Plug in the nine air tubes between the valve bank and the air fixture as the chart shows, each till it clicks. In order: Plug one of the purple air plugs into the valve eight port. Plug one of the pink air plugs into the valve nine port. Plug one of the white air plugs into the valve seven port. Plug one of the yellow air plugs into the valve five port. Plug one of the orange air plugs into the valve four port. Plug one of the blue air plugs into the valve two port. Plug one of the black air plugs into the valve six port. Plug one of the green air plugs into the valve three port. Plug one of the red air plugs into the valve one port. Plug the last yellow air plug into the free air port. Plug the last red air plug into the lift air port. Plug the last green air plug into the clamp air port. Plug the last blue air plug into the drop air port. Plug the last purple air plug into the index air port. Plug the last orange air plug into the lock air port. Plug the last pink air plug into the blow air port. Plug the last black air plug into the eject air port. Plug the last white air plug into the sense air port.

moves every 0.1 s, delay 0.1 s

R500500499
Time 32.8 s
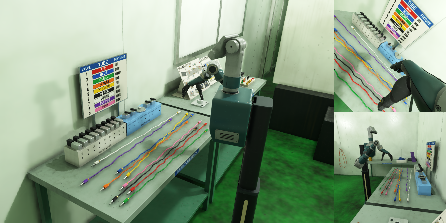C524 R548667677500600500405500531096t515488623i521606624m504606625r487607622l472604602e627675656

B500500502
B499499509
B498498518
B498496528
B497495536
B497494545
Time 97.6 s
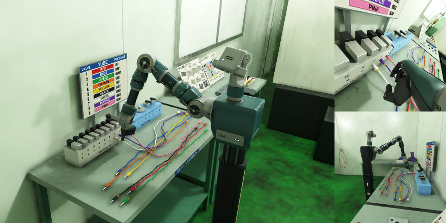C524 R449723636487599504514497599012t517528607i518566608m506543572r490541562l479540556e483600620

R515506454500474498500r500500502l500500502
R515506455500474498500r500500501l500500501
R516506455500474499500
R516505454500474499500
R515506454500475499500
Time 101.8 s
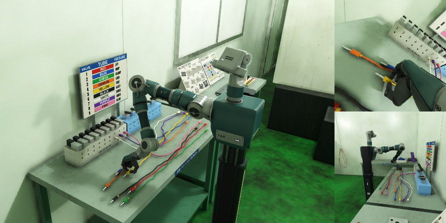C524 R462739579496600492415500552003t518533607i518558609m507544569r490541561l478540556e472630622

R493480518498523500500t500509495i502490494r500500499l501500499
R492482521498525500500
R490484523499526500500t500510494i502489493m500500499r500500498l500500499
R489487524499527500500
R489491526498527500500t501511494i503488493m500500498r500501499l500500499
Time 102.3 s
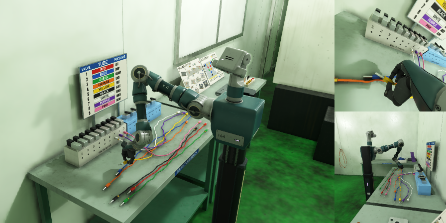C524 R458730588493599492441502581003t518533607i518557608m507544568r490541560l479540555e475616620

R489494527498527500500t501512493i503487492r500501499
R488495528498526500500
R487496527498526500500t501513493m500500499l500501499
R487496527499526500500t501514492i502486491r500500499
R488496527499526500500
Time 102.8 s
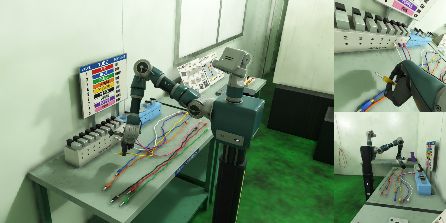C524 R451727602489599494486505599002t518533607i518557608m507544566r490542559l478540553e478609622

R488496528498526500500t501515491i503485491m500501499l501500499
R488496528498526500500
R488501524499524500500t501516490i501484489m500501499r499501499
R488510519499521499500
R490516513499517499500t502517489i504483488m500500499r500501498l500501499
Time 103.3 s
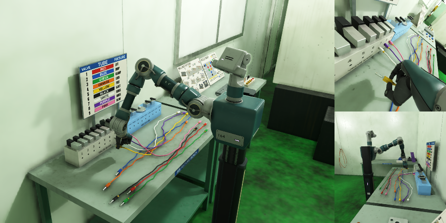C524 R444726617487599498533507594003t518533607i519557609m507545564r490542558l479541552e480609624

R492517507499513500500
R495512503500508501500
R499505501
hold
hold
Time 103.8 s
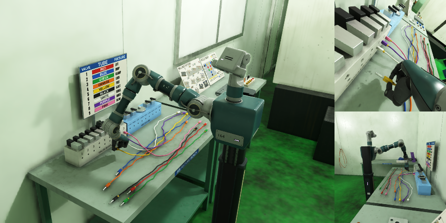C524 R440733621487599499551507585003t518534607i518557609m507545564r490543556l478542551e477617625

hold
R494500505501499502500
R486500509502498504500
R482501512502497505500
R481501512502497505500
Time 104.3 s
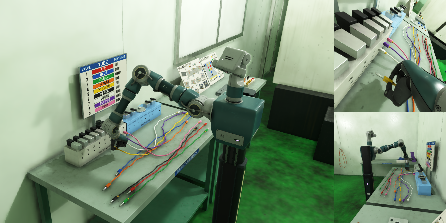C524 R438733623485599501550507586003t518534607i518557609m507545564r490543556l478542551e476618625

R486500509502498503500
R490498506
R493498504
R495499503
hold
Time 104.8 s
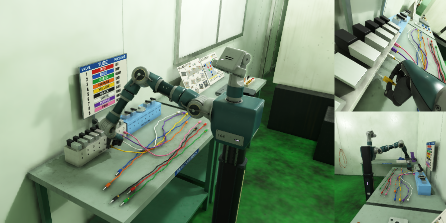C524 R430733627480598503547507588003t518534607i518557609m507545564r490543556l478542551e476620625

hold
R501499500
hold
hold
hold
R497499502
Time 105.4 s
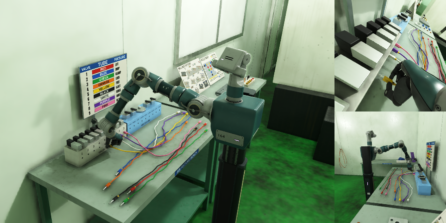C524 R429733628480598503547507588002t518534607i518557609m507545564r490543556l478542551e476620625

R493499505
R491499506
R489499507
R489499506
R488498507
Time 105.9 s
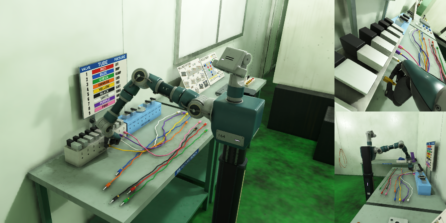C524 R426734630481598502547507588002t517534606i518557609m507545564r490543556l478542551e475622625

R488499506500500501500
R490499505
hold
hold
R496499502
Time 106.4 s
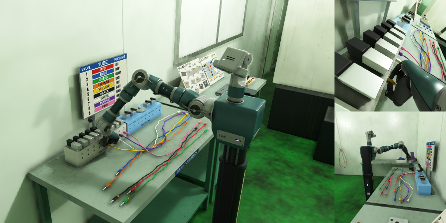C524 R424734631480598503547507588002t516534606i518558609m507545564r490543556l478542551e475624625

R498499501
R501499499
R502499499
R502499499
R502499499
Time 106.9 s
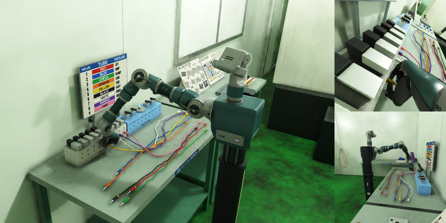C524 R424734631480598503547507588002t516534606i518557609m507545564r490543556l478542551e475623625

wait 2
Rt501509496i502490495
R501499500t499500500i500499500
Rt500499500i500501500
R502498499t500498500i500502500
R506493496t500497500i500502500
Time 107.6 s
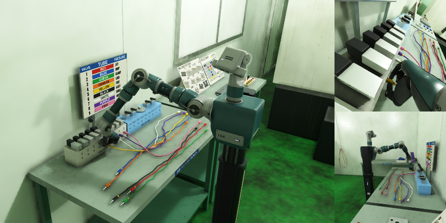C524 R424733631480598503547507588004t517533607i518559609m507545564r490543556l478542551e475622625

R512486493500498500500t500497500i500503500
R519480490501491500500t500494500i499508499m500499504r500498503l500498502
R524478486502484499500t500497500i499506499m500499507r500497504l500499503
R524481477502478498500t501499500m500499507r500498506l501498506
R520487468502474498500m499500506
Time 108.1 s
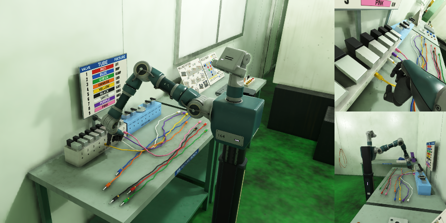C524 R432725625480598501532506594013t517527607i517566608m507544569r490541559l478541554e478612624

R513496460502473498500l500500503
R508502455503473499500m500500503r500500502l500500502
R506505453503472499500r500500502l500500502
R506506452502472498500r500500502
R506505452502473498500r500500502
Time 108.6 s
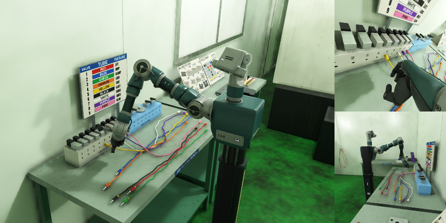C524 R437724603485599496483502598012t517528607i517567608m506544574r490540564l479540559e478609620

R507505452502473499500e491523501
R507505452502472499500e491526501
R506505453502472498500e492529502
R506507453502473498500
R506509454501473499500l500499500
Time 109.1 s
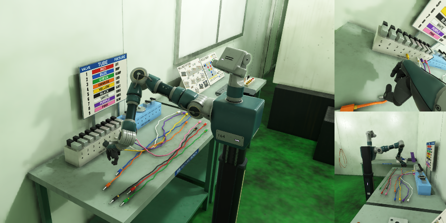C524 R439727578491599493438500578012t517528607i517567608m506544574r490540566l479540559e473621620

R506513460501475499500
R505515467501479499500
R504513476501484500500
R503509484501489500500
R502504491500494500500
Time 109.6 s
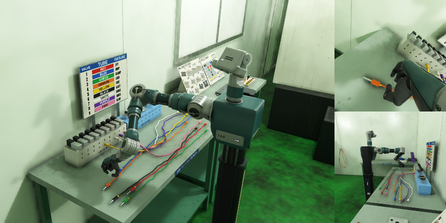C524 R440733560496600493413500549012t517528607i517567608m506544574r490540566l478539559e472645624

hold
hold
hold
R502500500
R502501500
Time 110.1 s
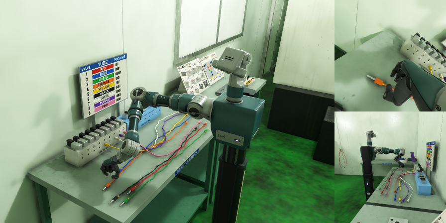C524 R440734558496600493412500547012t517528607i517567608m506544574r490540566l478539559e473650625

R501505496500499500500
R499510493500497500500
R498515491500497501500
R499518491500497501500
R501517494
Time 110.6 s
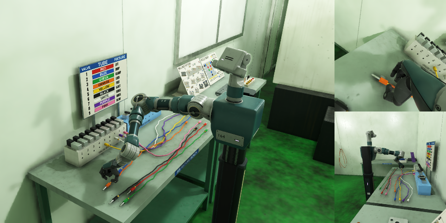C524 R440739555496600492410500544012t517528607i517567608m506544574r490540566l478539559e474659625

R501512499
R501506501
R501502501
hold
hold
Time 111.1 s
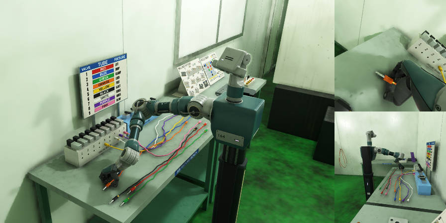C524 R439744554496600492409500542012t517528607i517567608m506544574r490540566l478539559e476666625

Rt500505500i501494500
hold
Ri501494500
Ri501494500
Ri500494500
Rt500500498i500497497
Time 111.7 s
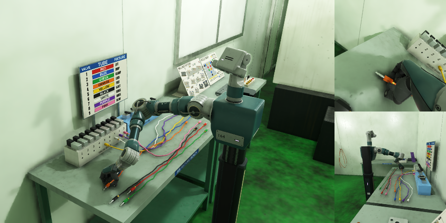C524 R439744554496600492409500542004t517533607i518560609m506544574r490540566l478539559e476666625

Rt501503497i501496496m500500498r500500498l501501498
Rt501502498i501498498m500500497
Rt501504499i501496499r500500498
Rt500504499i501495499m500500498r500501498l500500499
Rt500505498i501494498m500500498l500500499
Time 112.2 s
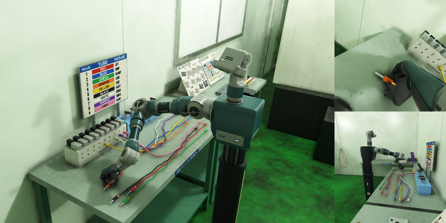C524 R439744554496600492409500542003t518533606i519558607m507544572r490540564l479540557e476666625

Rt500506497i501493497r500500498l500500499
R501498500
R501494500
R501488502499502500500t500508497i501491496m500500498r499501499l500501499
R501482506500507500500
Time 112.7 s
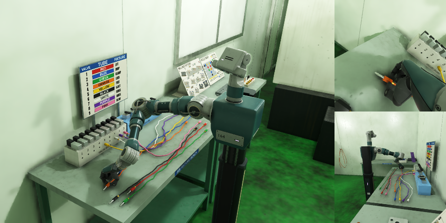C524 R439742554496600492410500543002t518534606i519558608m507544570r490541562l479540556e476665625

R501478512500513501500t500509495i501490494r500501498l500500498
R501475518500519501500
R501476523500524500500t501510494i502489493m500500499l500500499
R501478527500527500500
R500483530500528500500t501512494i503488493m500501498r500500499l500501499
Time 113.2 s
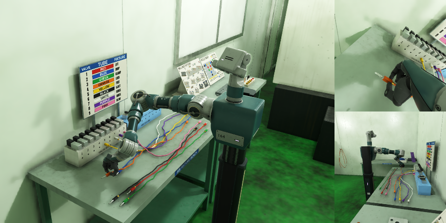C524 R439731563493600493427500569002t518533607i518557609m507544567r490542560l478540554e473654625

R500488533500527500500
R500492534500527500500t501513493i502487492
R499494536500528500500
R499496537500528500500t502514491i497487491m500500499r500501499
R499496538501528501500
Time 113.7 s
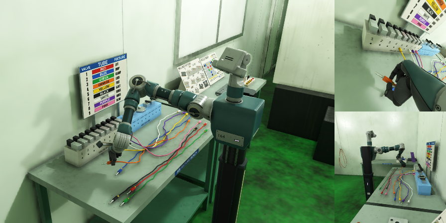C524 R439727581491600498470499595003t518533607i518557609m507545566r490542559l478541553e471631621

R499496538501527500500t502516491i503486491m500500499l500500499
R499496537500527500500t501516491i501485490m500500499r499500499
R499496537500528500500
R499496537500528500500t502517490i503484489m500500499r500500499l501501499
R498502533500525500500
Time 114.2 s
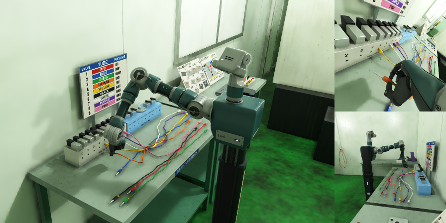C524 R438725601491599504520498598002t518534607i519557609m507545564r490542557l478541552e473621621

R495510526500522501500
R494517517500518500500
R493518510500513500500t502518489m500500499r499501499l500500499
R496514505500508500500
hold
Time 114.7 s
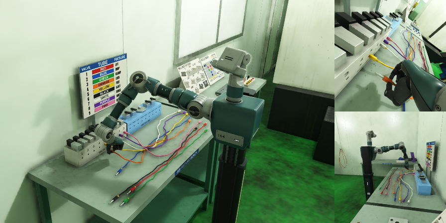C524 R435732611492599507551498586002t518534607i518557608m507545563r490543556l478542551e473626622

R501501500
hold
hold
R494499505501498502500
R487500509502496504500
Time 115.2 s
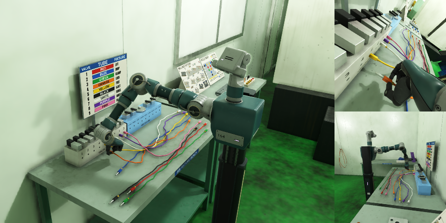C524 R434733611492599507552498586002t518533607i518557608m507545563r489543556l478542551e473629623

R483500512503494505500
R483500512503494505500
R486500510502496504500
R491499507
R494499505
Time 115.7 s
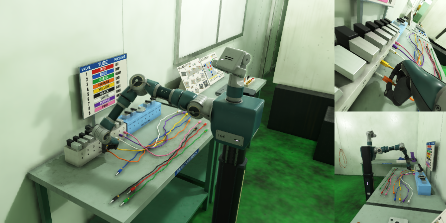C524 R426734617484598510545498589002t518533607i518557608m507545563r489543556l478542551e472630623

R495499503
R498499502
hold
hold
hold
hold
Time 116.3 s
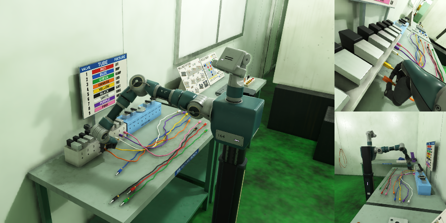C524 R424733619484598510545498589002t519533607i518557608m507545563r489543556l478542551e472631623

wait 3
R497498503
R493498506
R491499507
R490499507
R490499507
R489498508
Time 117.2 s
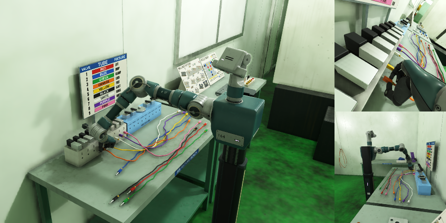C524 R421733620484598510545498589002t518534607i518557608m507545563r489543556l478542551e472633623

R489499507
R491499505
R493499504
hold
R497499502
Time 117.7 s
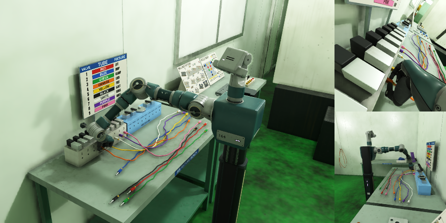C524 R418733622484598510545498589002t516534607i518557608m507545563r489543556l478542551e472636623

R500499501
R502499500
R504499499
hold
hold
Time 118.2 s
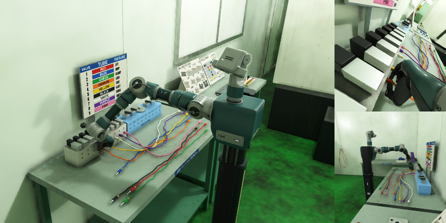C524 R418733622484598510545498589002t517534607i518557608m507545563r489543556l478542551e472634623

Rt502513493i503487492
R502499500t501505498i501495498
Rt500499500i500501500
R503498499t500499500
R507493497500499500500t500498500i500502500
R511487494500498500500t500497500i500503500
R515482492500491500500t500494500i499507500m500500502r500499501l500499501
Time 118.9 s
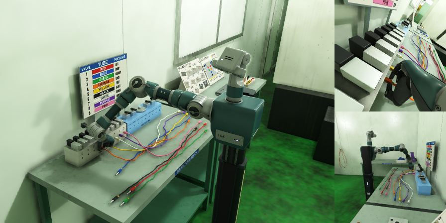C524 R419733621484598510544498590005t517532607i518559609m507545563r489543556l478542551e472632623

R517482491500484499500i499507499m500499506r500500503
R520483491501478498500t500498499r500499504l501498505
R521486489501475498500m500500506l501499503
R521491486501473498500m500500506r501497504l501499506
R521496483500473498500r501498504
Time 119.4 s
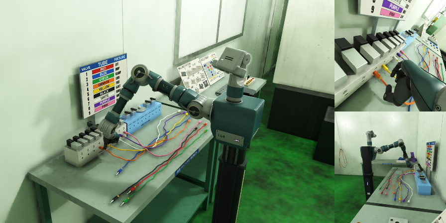C524 R428724616483598506515497599013t517527606i517566608m507544569r490542560l478540554e475614620

R520501481501473498500r500499505l500499504
R520504480501473498500r500500502l500500502
R520507479501474498500r500500502
R520507479500474498500r500500501
R519507479500473498500
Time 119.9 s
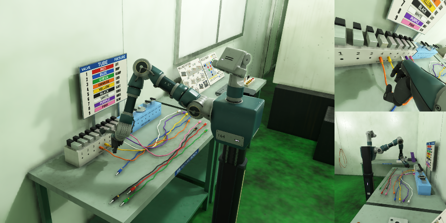C524 R438725605486599499467497594013t517527606i517566608m507544574r490540565l479539560e477607617

R519508480501473498500
R519510480501473498500
R518512481501474498500
R515512483500476498500
R513511486500479498500
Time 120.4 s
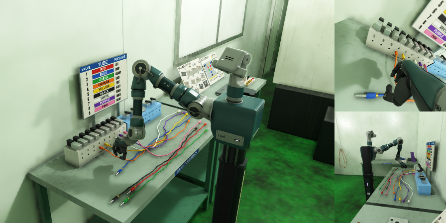C524 R447730594492600494426498567013t517527606i517567608m507544574r490540566l479539560e476608617

R511508489500485499500
R508505493500490500500
R504502496500495500500
R502500499500498500500
hold
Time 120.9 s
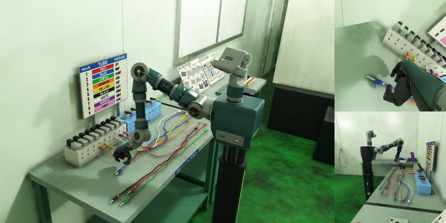C524 R451734589496600492412500547013t517527606i517566608m507544574r490540566l479539560e475612617

hold
R500505497500498500500
R499511493500495500500
R498517491500493500500
R497519492500494501500
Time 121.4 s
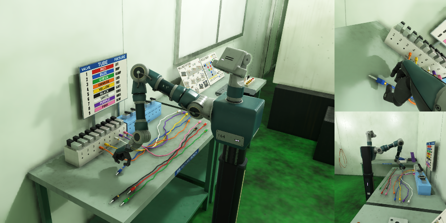C524 R451736587497600492410500543013t517527606i517566608m507544574r490540566l479539560e474614618

R499518495500496501500
R501514498
R502507500
R501502500
hold
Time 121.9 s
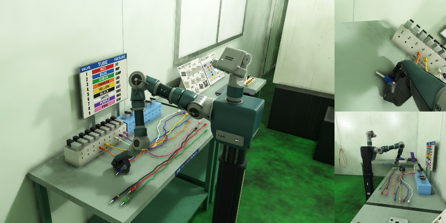C524 R450744585496600492407500538013t517527606i517566608m507544574r490540566l479539560e472624620

hold
Rt500502500i500497500
R501499500t501505500i501495500
hold
Ri500495500
Rt500502500i500495500
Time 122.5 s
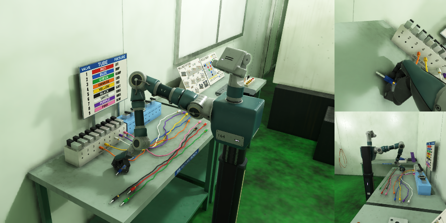C524 R450744585496600492407500538007t518531606i518562608m507544574r490540566l479539560e472624620

R501499500i501495500
Rt500499500i500499500
Rt500502499i500497498m499500499r500500499l500500499
Rt500503498r500500498l500500498
Rt501504498i501496498m500500498
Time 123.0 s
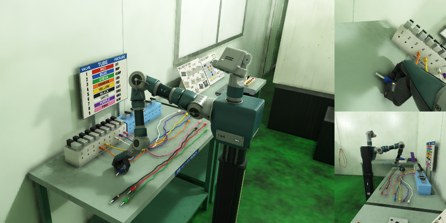C524 R450744585496600492407500538005t518532606i518559608m507544573r490540566l479539560e472624620

Ri501496499m500500498r500501498l501500498
Rt500504498i501495498m500500498r500501498
R501498500i501494498m500500498l500500498
R501495500t500505498i501493497m500500498
R501492500500501500500t500506497r500500499
